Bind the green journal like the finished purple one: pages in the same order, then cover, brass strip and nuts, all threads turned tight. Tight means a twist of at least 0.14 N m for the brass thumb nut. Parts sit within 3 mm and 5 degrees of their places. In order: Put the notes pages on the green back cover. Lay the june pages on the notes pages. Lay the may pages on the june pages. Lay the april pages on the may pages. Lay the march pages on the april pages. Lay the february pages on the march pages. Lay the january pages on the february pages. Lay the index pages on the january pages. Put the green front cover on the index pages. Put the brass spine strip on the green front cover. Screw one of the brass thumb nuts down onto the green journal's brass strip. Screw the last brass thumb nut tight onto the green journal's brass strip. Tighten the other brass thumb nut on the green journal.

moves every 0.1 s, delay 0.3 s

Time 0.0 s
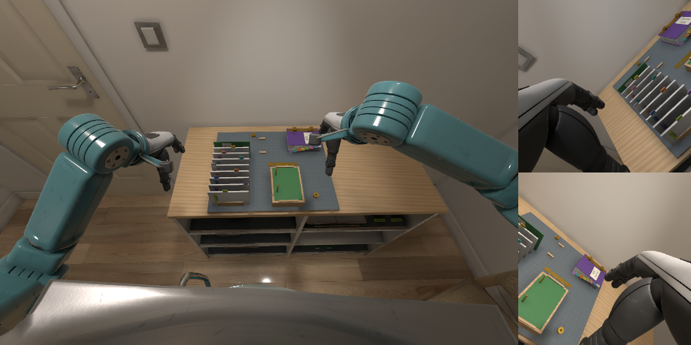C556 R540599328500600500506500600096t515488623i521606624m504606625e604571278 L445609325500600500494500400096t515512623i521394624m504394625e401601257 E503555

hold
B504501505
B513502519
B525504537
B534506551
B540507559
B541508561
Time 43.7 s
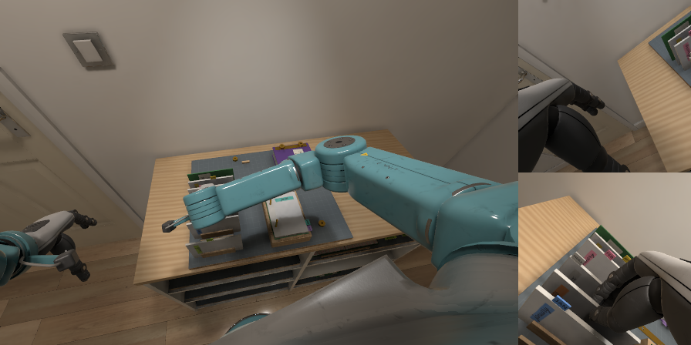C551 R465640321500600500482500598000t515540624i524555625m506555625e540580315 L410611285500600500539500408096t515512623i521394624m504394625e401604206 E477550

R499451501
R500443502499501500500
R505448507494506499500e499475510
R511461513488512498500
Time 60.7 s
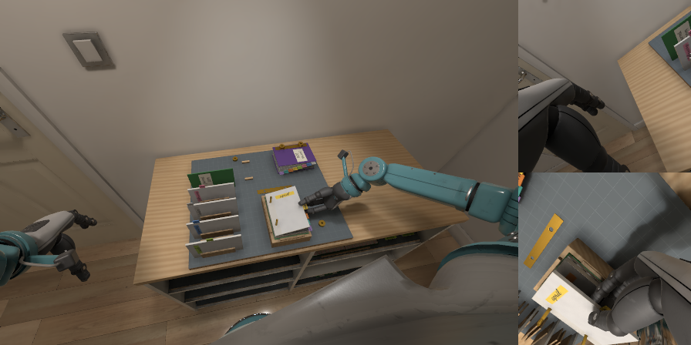C551 R533644329403518483518598500008t514535625i524558626m506559626e612578283 L410611285500600500539500408096t515512623i521394624m504394625e401604206 E477550

R509504501
R512501502
R514497503
R509487502501499500500
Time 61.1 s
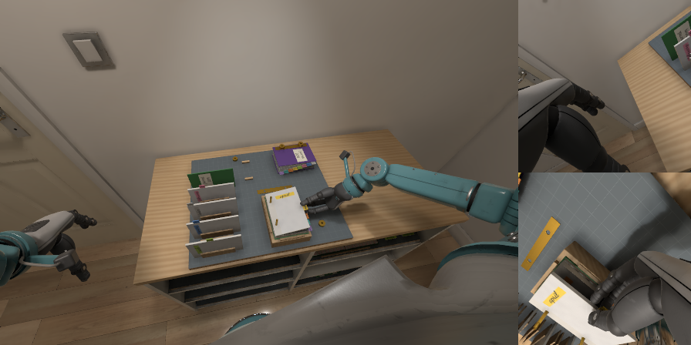C551 R535645329403518483518598500008t514535625i524558626m506559626e612578282 L410611285500600500539500408096t515512623i521394624m504394625e401604206 E477550

R501475500502498499500
R489466497503492495500i500501500
R477463493504485489500t501500500
R468468490505480485500
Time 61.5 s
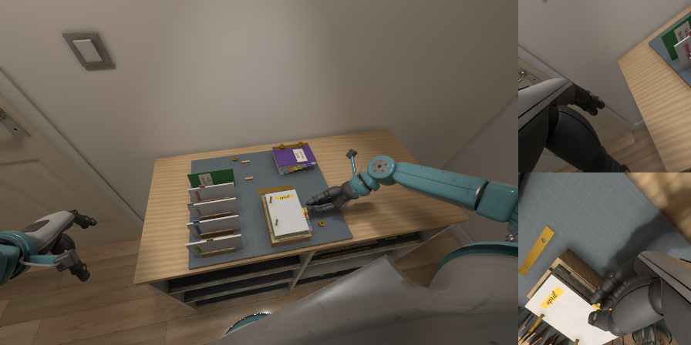C551 R540642330403519483519598502008t514535625i524558626m506559626e615573282 L410611285500600500539500408096t515512623i521394624m504394625e401604206 E477550

R463477488507478482500
R461483487509477482500
R460485487511477483500
R460487486513476484500
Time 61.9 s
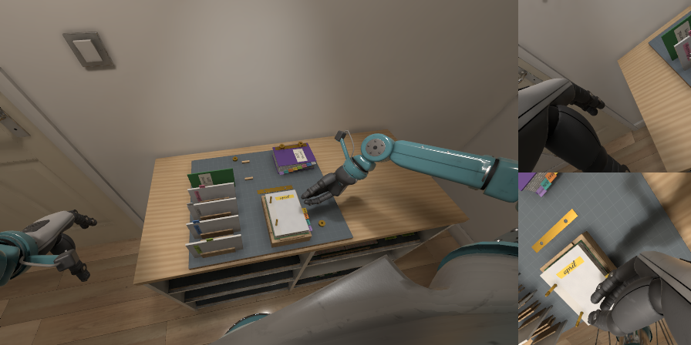C551 R532629327412533466531594511009t515535625i524559626m506559626e614569288 L410611285500600500539500408096t515512623i521394624m504394625e401604206 E477550

R460489485514476484500
R460491484515477485500
R459493484516477487500e446504528
R459496483517476489500e448491528
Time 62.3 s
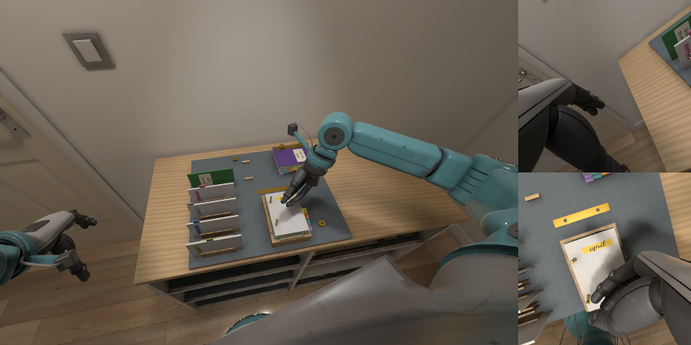C551 R516624320439560448545580539009t515535625i524559626m506559626e598578300 L410611285500600500539500408096t515512623i521394624m504394625e401604206 E477550

R460499483518476491500e449482527
R461502482518477492500e448478524
R462504481519477494500e446475519
R462506481520477496500e446480511
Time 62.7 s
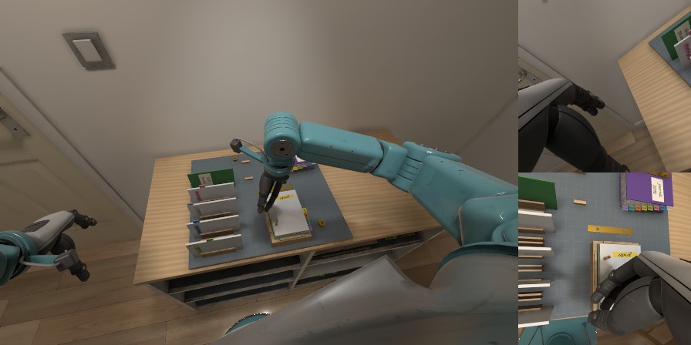C551 R498622313476584452537554575009t515535625i524559626m506559626e569578315 L410611285500600500539500408096t515512623i521394624m504394625e401604206 E477550

R463509481520477497500e448491501
R466512482519478499500e454500494
R469513483517480501500e462503491
R476515487513484501500
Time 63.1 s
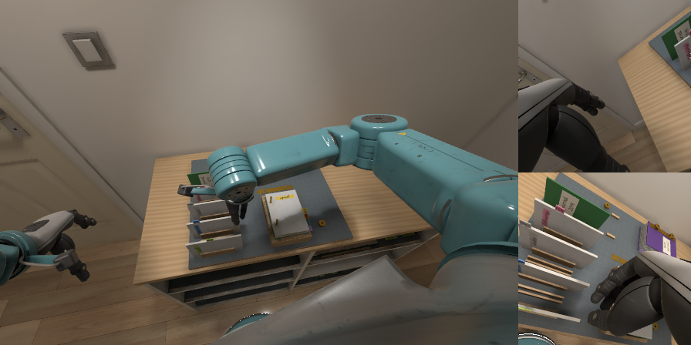C551 R482624306497597474511526596009t515535625i524559626m506559626e546570320 L410611285500600500539500408096t515512623i521394624m504394625e401604206 E477550

R484515491509489501500
R492512495505495501500
R498507498
R500504500
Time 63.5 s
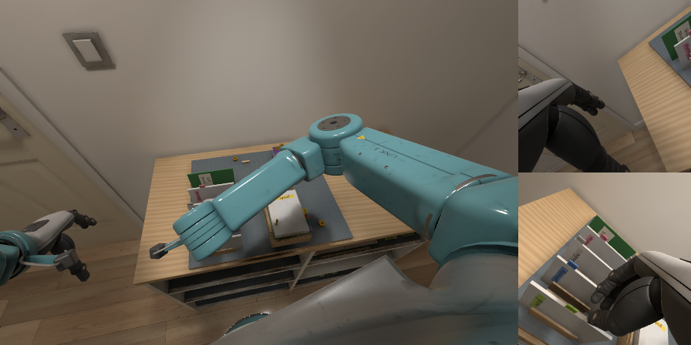C551 R471629301501600495486505599009t515535625i524559626m506559626e535571318 L410611285500600500539500408096t515512623i521394624m504394625e401604206 E477550

hold
hold
hold
R501508500
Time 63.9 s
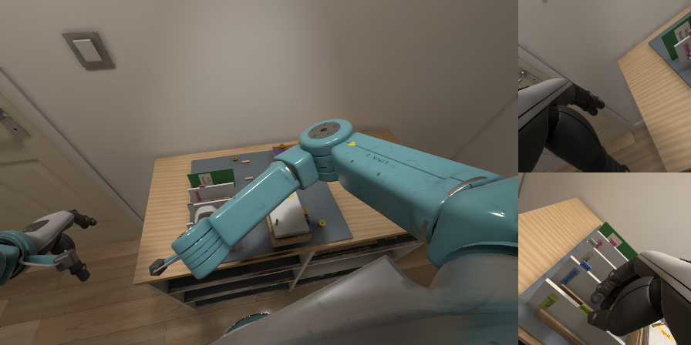C551 R469633300500600500482500598009t515535625i524559626m506559626e532573316 L410611285500600500539500408096t515512623i521394624m504394625e401604206 E477550

R501515500500500501500
R501516500
R500512500
R500506500
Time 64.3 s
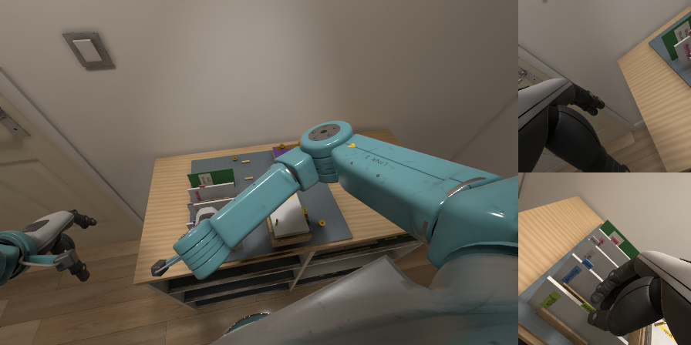C551 R469636300500600500482500598009t515535625i524559626m506559626e533574315 L410611285500600500539500408096t515512623i521394624m504394625e401604206 E477550

R500502500
hold
hold
Rt500503500i499495500m500496500
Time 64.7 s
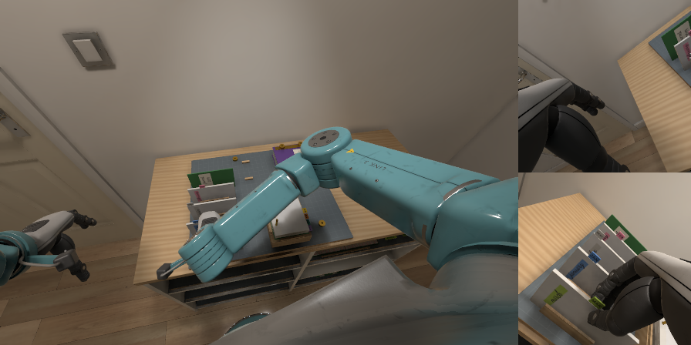C551 R469639300499600500482500598009t515535625i524559626m506559626e533576315 L410611285500600500539500408096t515512623i521394624m504394625e401604206 E477550

Rt500506500i500493500m500494500
Ri500492499
Rt500502500i500496499
Rt501507497i498495498m500497498
Rt501514495i498493497m499495497
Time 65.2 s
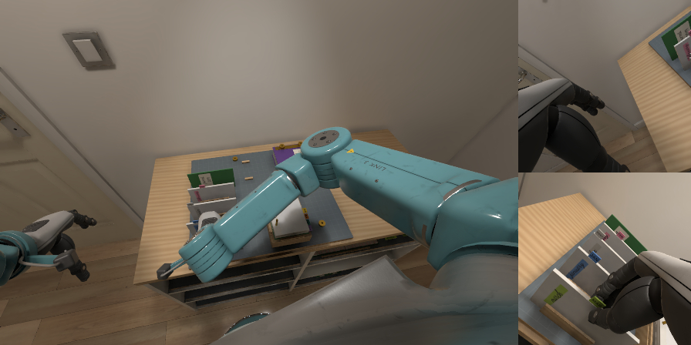C551 R469639300499600500482500598002t515537625i525554627m506555626e533576315 L410611285500600500539500408096t515512623i521394624m504394625e401604206 E477550

Rt502518493i497491496m499493496
R500496500
R500491500i498491497e498493503
R500479500e498487505
R500465499e498484507
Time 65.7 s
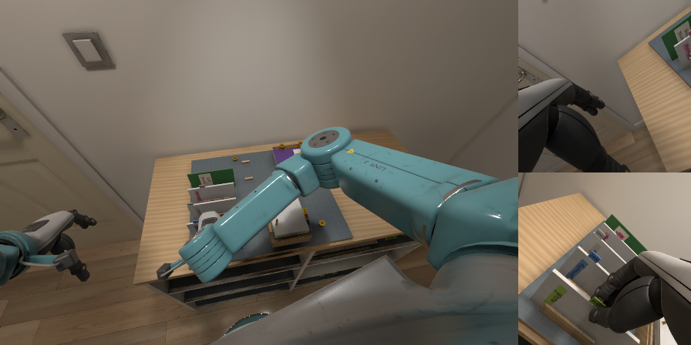C551 R469639300499600500482500598000t515539624i524553626m506554625e533576315 L410611285500600500539500408096t515512623i521394624m504394625e401604206 E477550

R500452500e497479508
R500444502499501499500e496468511
R504448510494506499500e502458514
R510460518488512499500e514465514
